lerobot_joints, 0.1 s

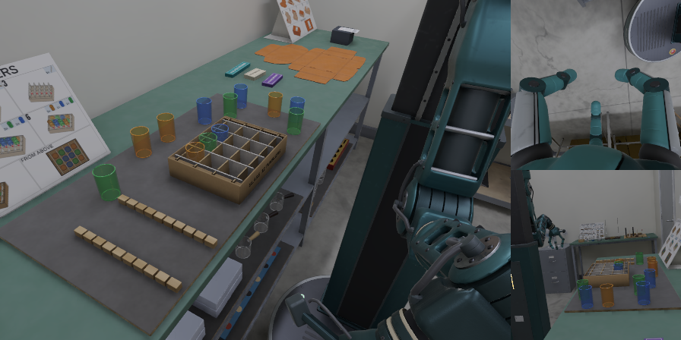R joints -7 15 113 -33 -95 -141, 485 -19 137, 6 -5 -100, -71 70 -7, 67, tips 0 -42 153, 36 21 153, -36 21 153. Torso joints 715. Base. Camera 638 -68 569, -71 -35 -61, -48 88 5
{"j1.pos": -6.9, "j2.pos": 14.9, "j3.pos": 112.5, "j4.pos": -33.2, "j5.pos": -95.5, "j6.pos": -141.3, "grip.pos": 46, "thumb_x.pos": 0.0, "thumb_y.pos": -42.2, "thumb_z.pos": 152.5, "index_x.pos": 36.3, "index_y.pos": 21.0, "index_z.pos": 152.5, "middle_x.pos": -36.2, "middle_y.pos": 20.9, "middle_z.pos": 152.7, "t1.pos": 714.8, "forward.pos": 0.0, "left.pos": 0.0, "turn_left.pos": 0.0}

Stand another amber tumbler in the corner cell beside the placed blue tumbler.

{"j1.pos": -6.8, "j2.pos": 15.2, "j3.pos": 112.0, "j4.pos": -33.1, "j5.pos": -95.3, "j6.pos": -141.2, "grip.pos": 46, "thumb_x.pos": 0.0, "thumb_y.pos": -41.7, "thumb_z.pos": 152.5, "index_x.pos": 36.4, "index_y.pos": 21.4, "index_z.pos": 152.5, "middle_x.pos": -36.1, "middle_y.pos": 21.2, "middle_z.pos": 152.6, "t1.pos": 714.8, "forward.pos": -2.9, "left.pos": 0.0, "turn_left.pos": 0.1}
